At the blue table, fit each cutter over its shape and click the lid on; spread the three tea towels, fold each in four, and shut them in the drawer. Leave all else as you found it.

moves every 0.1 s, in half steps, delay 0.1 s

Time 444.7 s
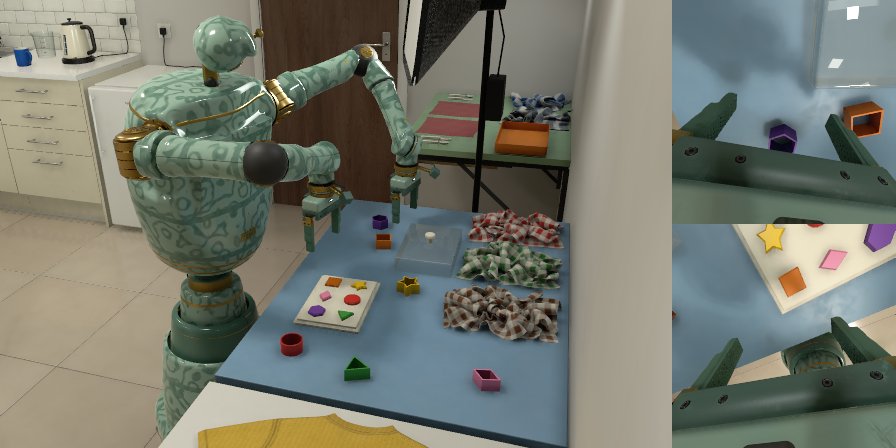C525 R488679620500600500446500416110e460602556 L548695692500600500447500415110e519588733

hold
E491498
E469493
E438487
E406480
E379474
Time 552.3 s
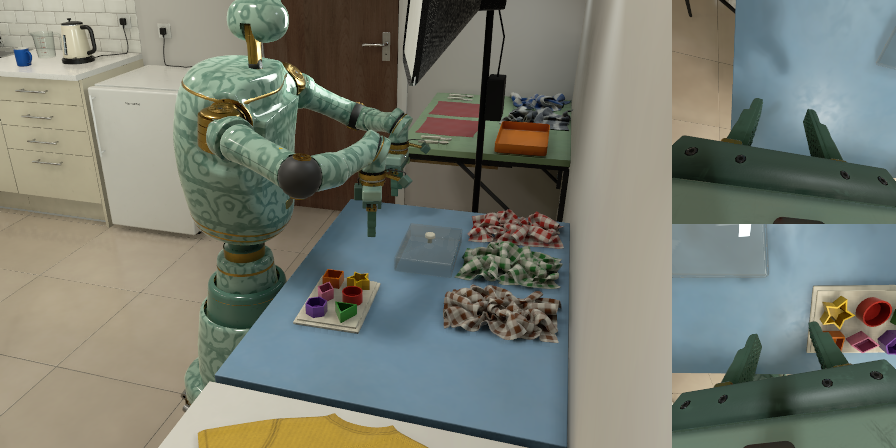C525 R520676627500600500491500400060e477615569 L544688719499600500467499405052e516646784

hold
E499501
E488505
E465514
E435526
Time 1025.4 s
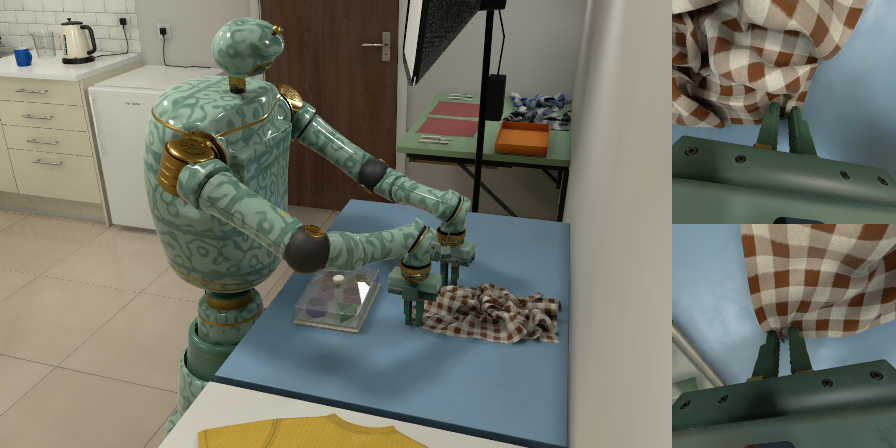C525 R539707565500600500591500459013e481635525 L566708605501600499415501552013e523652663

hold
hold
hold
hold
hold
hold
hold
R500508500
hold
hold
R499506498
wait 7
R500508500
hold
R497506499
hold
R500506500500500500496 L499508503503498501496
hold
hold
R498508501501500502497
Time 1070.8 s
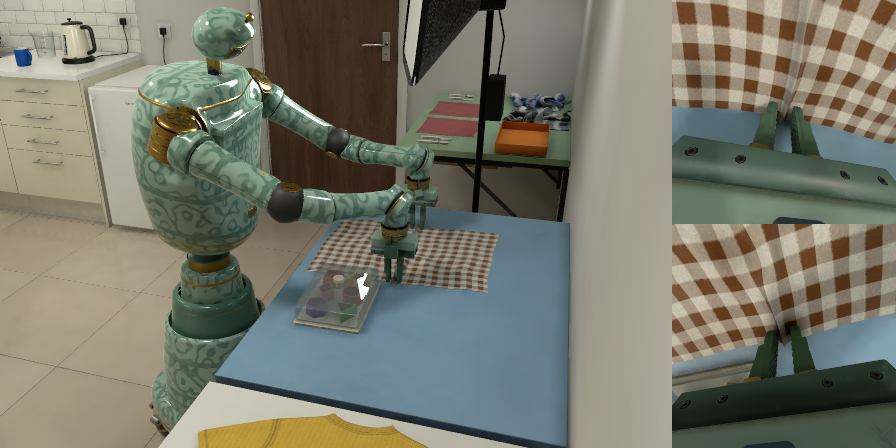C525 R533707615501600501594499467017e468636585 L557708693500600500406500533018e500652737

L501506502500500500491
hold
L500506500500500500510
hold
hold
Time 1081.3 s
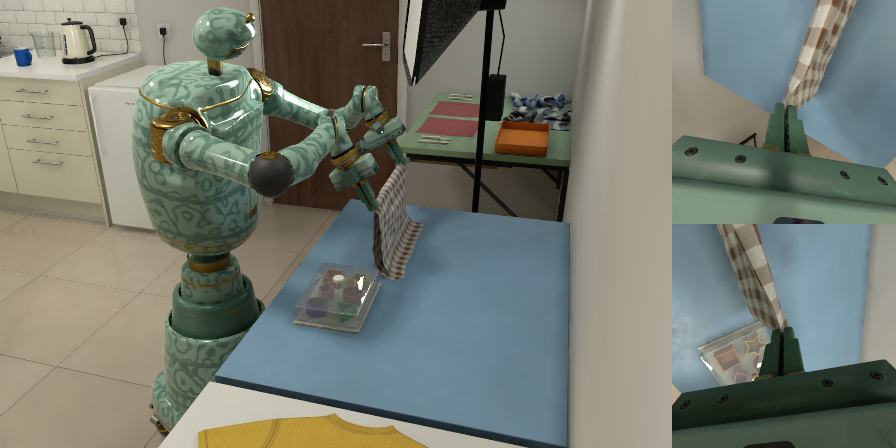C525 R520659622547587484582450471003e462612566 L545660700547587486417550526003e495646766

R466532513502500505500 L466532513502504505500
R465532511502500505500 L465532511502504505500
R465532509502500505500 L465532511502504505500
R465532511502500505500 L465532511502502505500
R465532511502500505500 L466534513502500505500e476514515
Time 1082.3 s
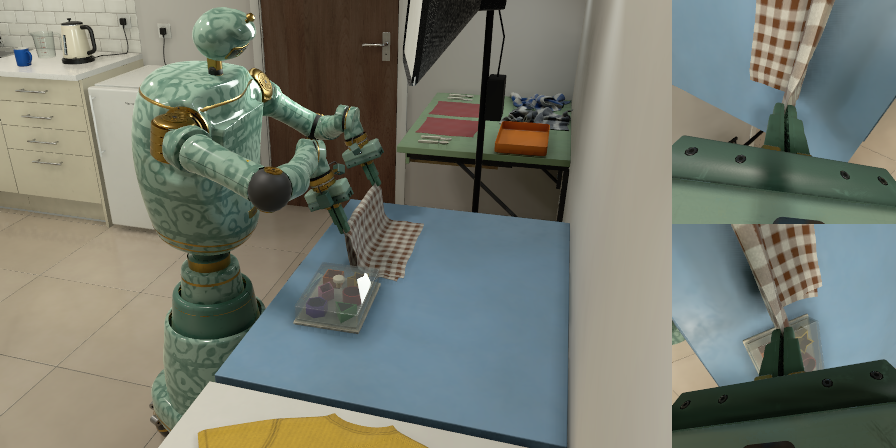C525 R502677628539591487586459470003e461620566 L527678707539591487414541530003e482652777

R467532510 L466532513
R467532510502500504500 L465532511502500504500
R466534513502500504500 L467532510502500504500
R468532512502500504500 L468534512502500505500
R467532510502500505500 L468534512
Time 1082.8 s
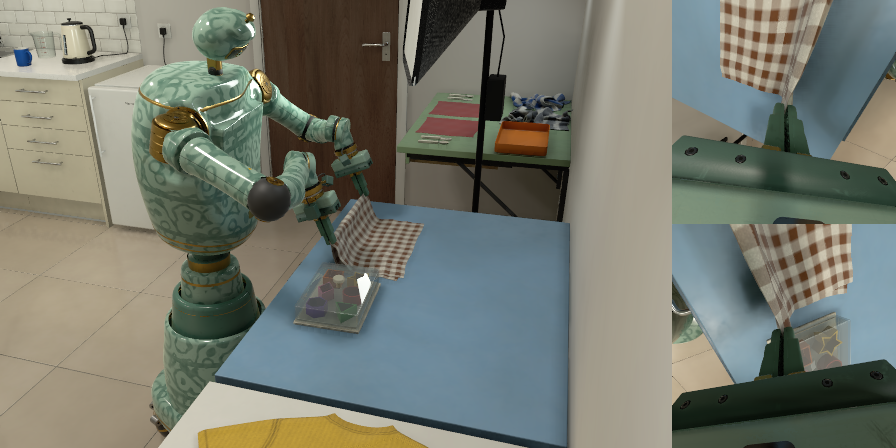C525 R493687632535593488588463469003e460626567 L518688710535593488412537531003e476653782

R467532510 L467532510500500504500
R465534511502500504500 L467532510500500504500
R467534510500500504500 L468534512502500504500e470508511
R468532512502500504500 L468534512502500504500
R468532512502500504500 L467534510502500504500
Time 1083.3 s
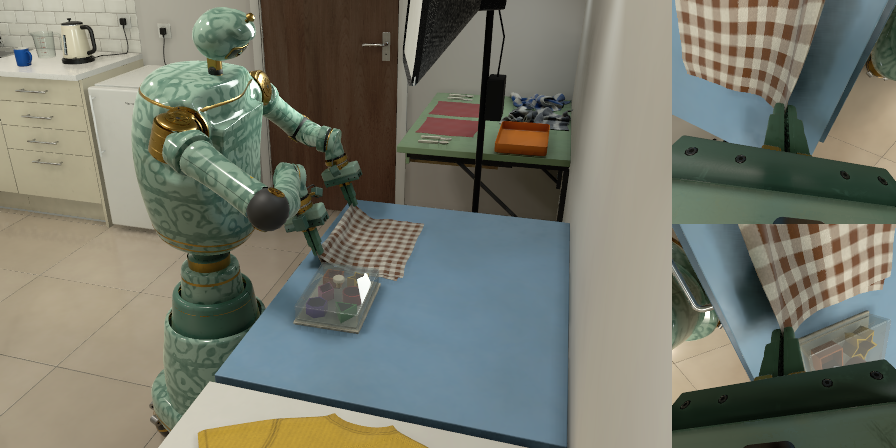C525 R484696635531594489589467469003e459633569 L509697713532594489411534531003e468654786

R467532510502500504500 L467532510502502504500
R473528508502500504500 L474526510502500504500
R479520507502500504500 L479520507502500504500
R485514505502500504500 L485514505502500504500
R491508504 L491508504
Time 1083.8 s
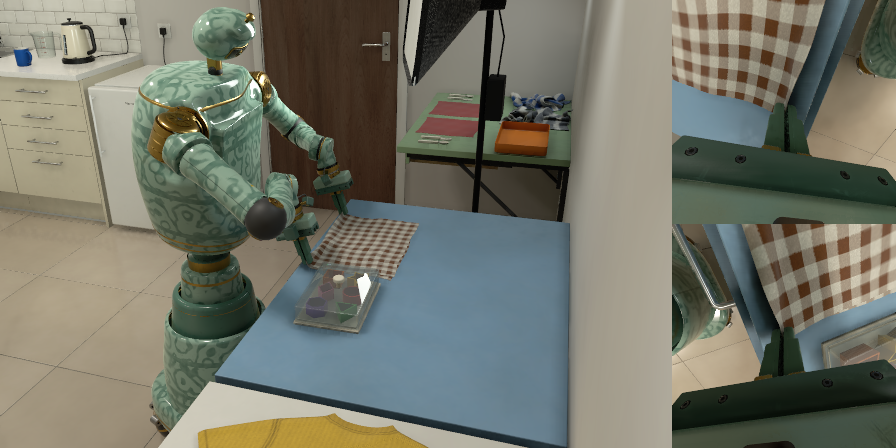C525 R477704637528595491590470469003e457639571 L502705716529595490410530532003e463655789

L495504502501500502500
R498500501
hold
hold
R499498498498500501510 L500498500500500500510
R498498496498502501514 L501498502500500500514
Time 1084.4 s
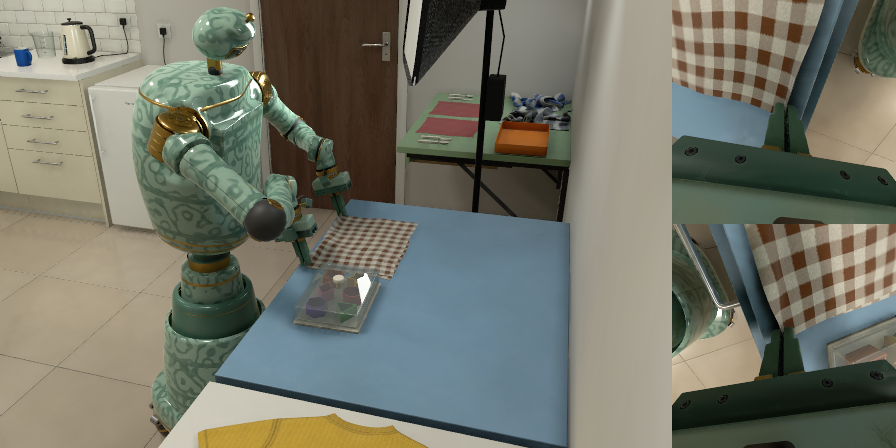C525 R476705638528596491590471469003e457640571 L501705716528596491410529532003e462655789

R498498495 L502500505
R497500493 L501500508
R494500485 L504498514
R491498480 L507498521500500504500
R491494475 L509496525501500508500
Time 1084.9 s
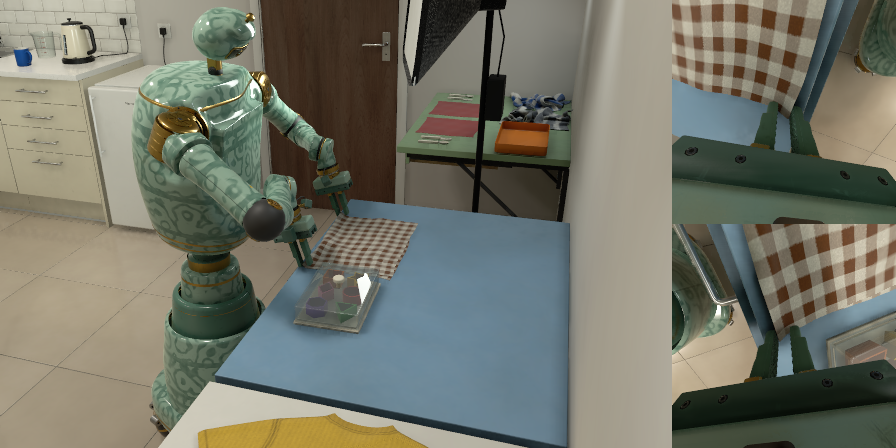C525 R475704635528596490590471468017e456640569 L502705718528596491410529532017e462653791

R491492475 L509494525503500507500
R492486482499500503500 L505488522504500509500
R494478487500500504504 L503480516503500512504
R499468494502500504500 L503470507504500514500
R499462498502500505510 L502464504506500513508
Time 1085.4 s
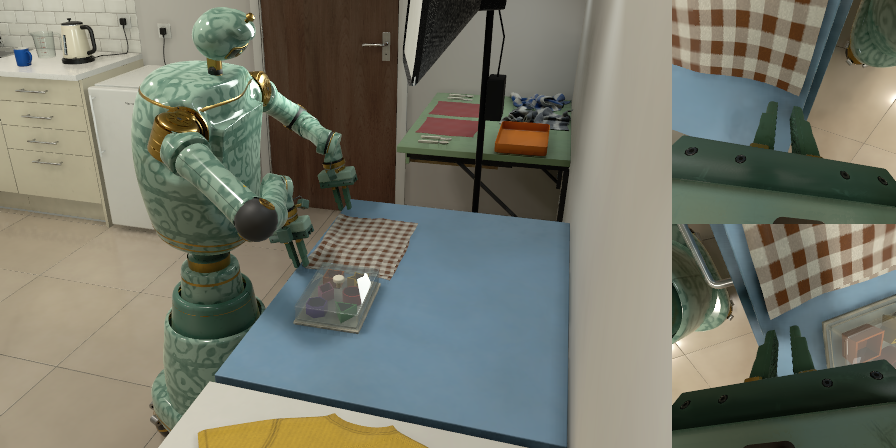C525 R473701630526596490591472468018e453636564 L504703724519598493408521532021e465646794

R500460500 L498466501505500511500
R501464502500500504506 L497472499504500509506
R498474501 L499480498503500507500
R500482500 L499488498502500505500
L499494498
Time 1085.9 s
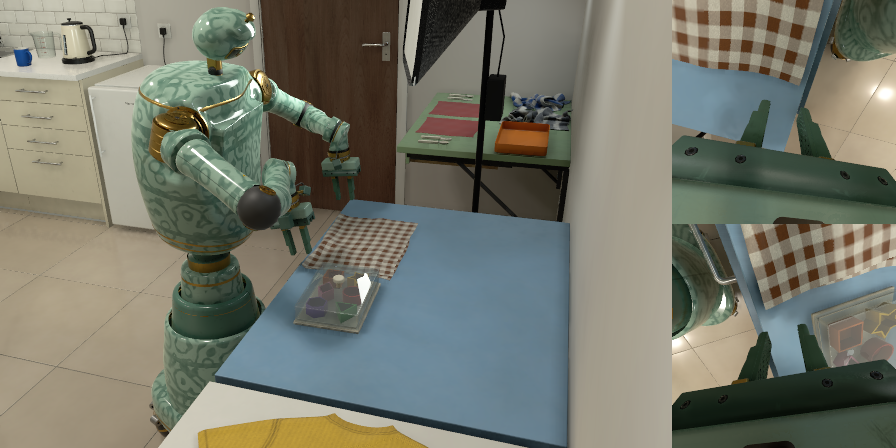C525 R473692630522597491592476468034e455629563 L504695724510599497406510533035e471644792

hold
hold
B499500499
B494496492
B484489478
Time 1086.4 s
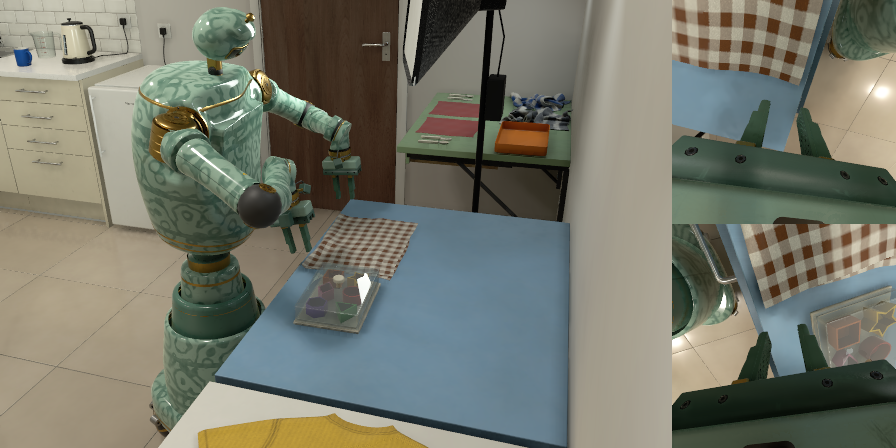C525 R473691630522597491591476467034e455628563 L504694723508600497406509533035e472644791

R495498498 B473482464
B465478453
B460475447
B459475447
B463477451
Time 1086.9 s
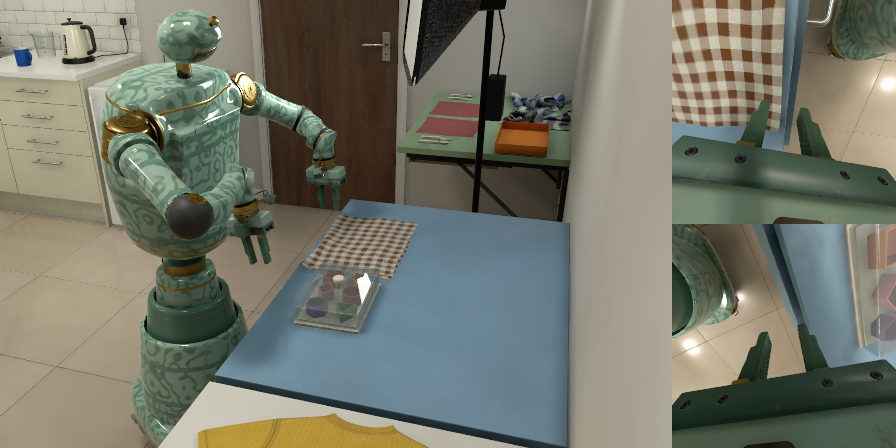C525 R444691614521597488585476453034e421628552 L490694701508600496413509548035e470644776

B470481460
B480487473
B491494488
hold
hold
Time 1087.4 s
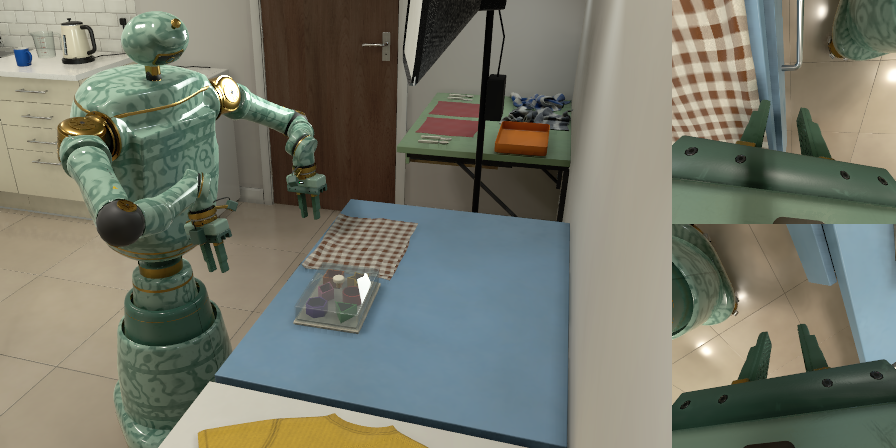C525 R423691606520597486580476444034e388628546 L478694688508600495418509557035e466644762

hold
hold
hold
hold
L497502500499498498500
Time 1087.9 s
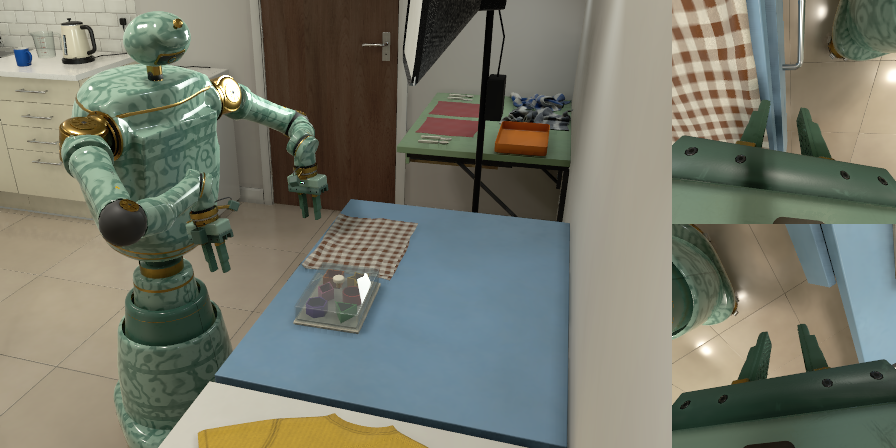C525 R424691606519597486580476445034e389628546 L479694688507600495418509557035e466644762

L493506498497498497500
L486510496494496492500
L482516494491494489500
L478522492491492486500
L475524492490490485500
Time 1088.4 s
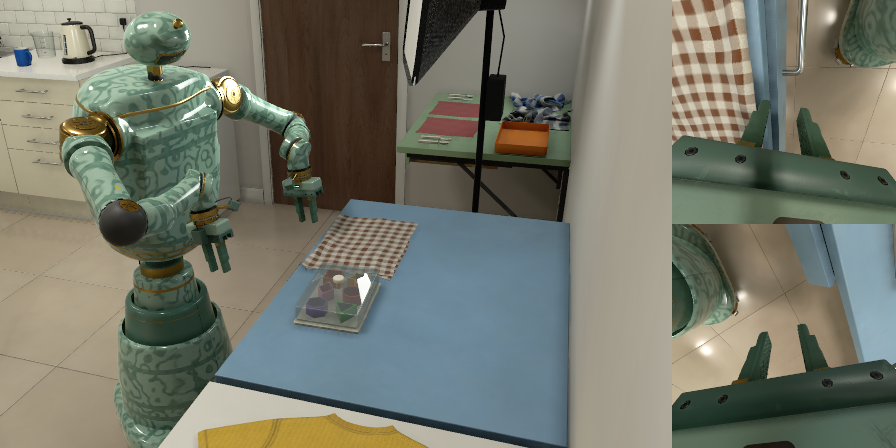C525 R424691606519597486580476445034e389628546 L476697687514599491417517553035e463645764

L472524492487490485500
L472524492487490485500
L475524492489490483500
L478526492489490483500
L482526491487494485500
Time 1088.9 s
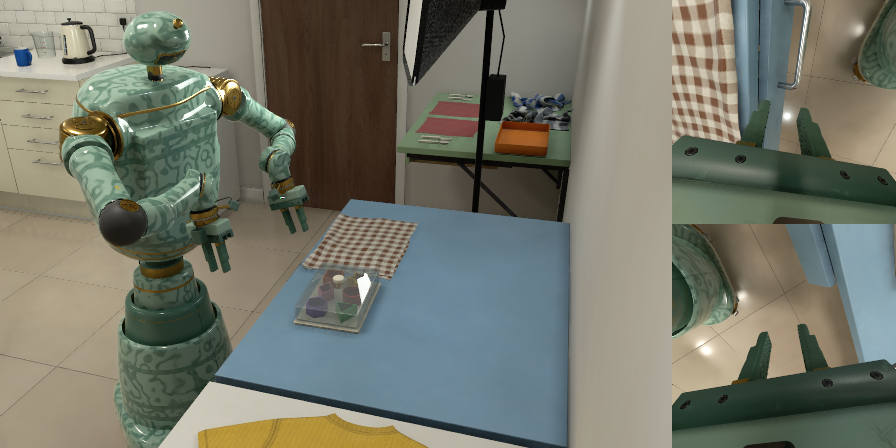C525 R424691606519597486580476445034e389628546 L469704685530594483416535542035e454651766

L485524491486496486500
L488524492483498486500
L491524492483498486500
L494524492485498484500
L492524491485498484500
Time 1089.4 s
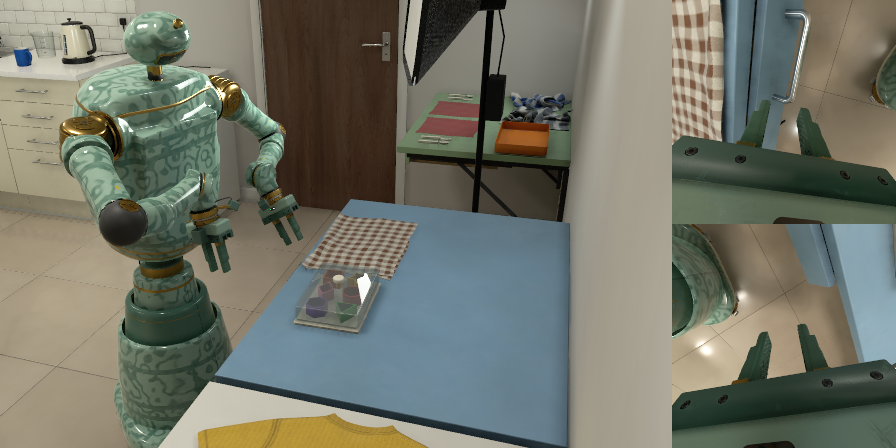C525 R424691606519597486580476445034e389628546 L465712683543585471421551533035e445654770

L492524494485498484500
L492524494485500484500
L498524494485502484500
L502526493487504485500
L506528492487506485500
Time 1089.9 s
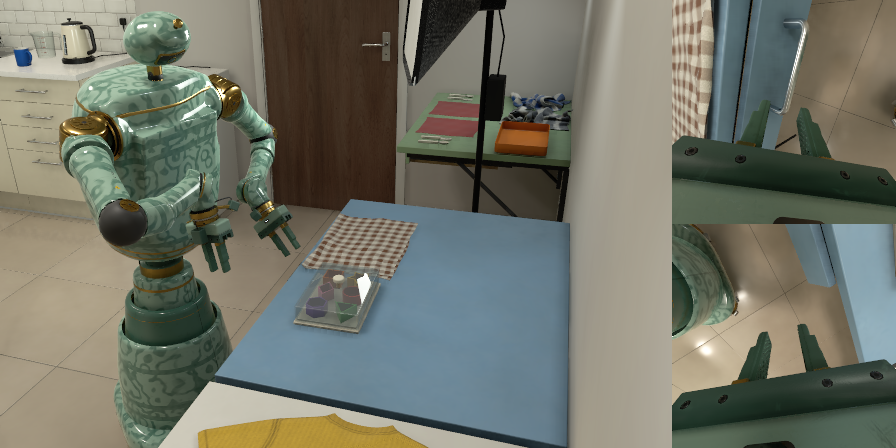C525 R424691606519597486580476445034e389628546 L464719681555573459429566525035e438656771

L511530491487506485500
L518532488491504489500
L523532481
L523530481
L521524485
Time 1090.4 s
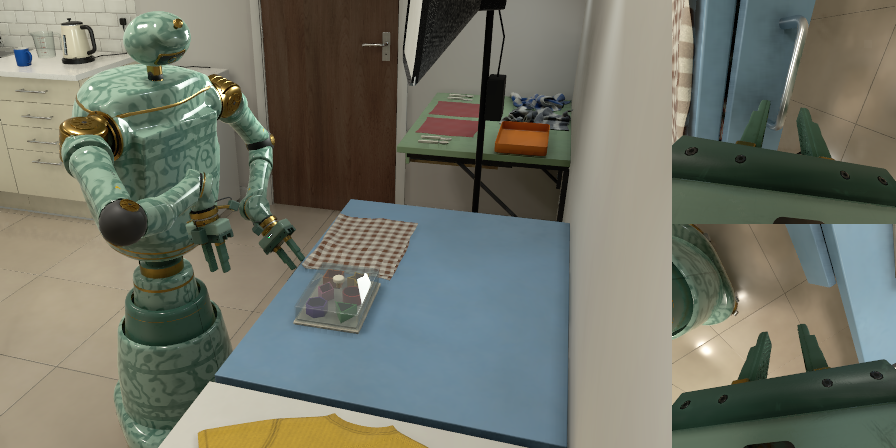C525 R424691606519597486580476445034e389628546 L468728677560565452437574522035e436660769

L514514489
L509508492
hold
hold
hold
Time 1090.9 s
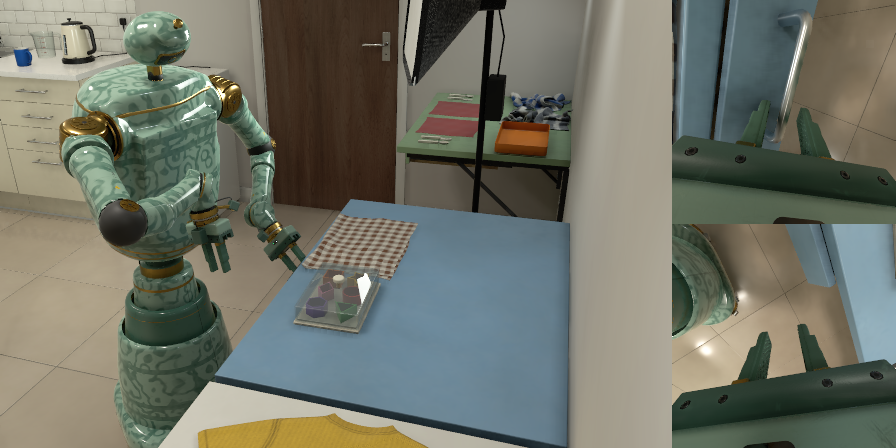C525 R424691606519597486580476445034e389628546 L471731675559565452437574522035e437663765

L500498500500500500495
hold
L500500500500500500495
hold
L500498500500502500495
L500498500
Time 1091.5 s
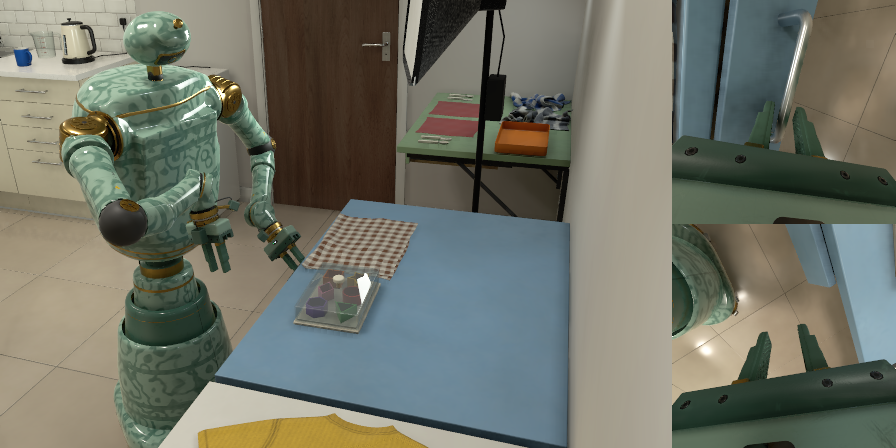C525 R424691606519597486580476445034e389628546 L471731675559565452436574522024e437663765

L500500500500500500495
hold
L498500501500500500496
hold
L497500500500500500497
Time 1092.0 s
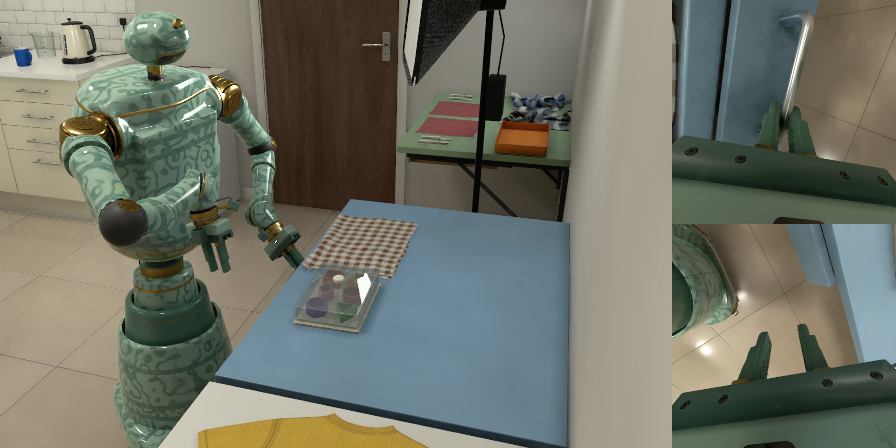C525 R424691606519597486580476445034e389628546 L471731674559565452437574522012e437663765

hold
L497500500500500500497
L498500501500500500497
L498500501500498500497
L498500501500498500497
L497500500500500500505
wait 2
L493500504
L487500506498500501500
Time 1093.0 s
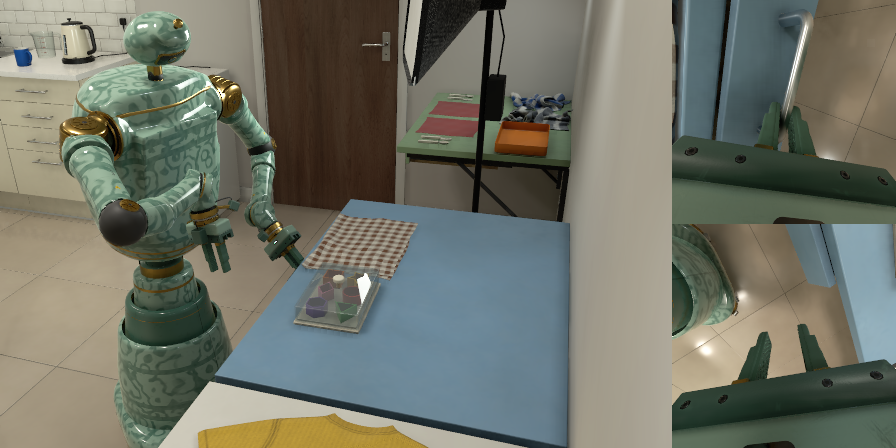C525 R424691606519597486580476445034e389628546 L471731674560565452437574522012e437663765

L475500507500500503500
L462502513
L449502516499500506500
L443502518501500507500
L441502520501500507500
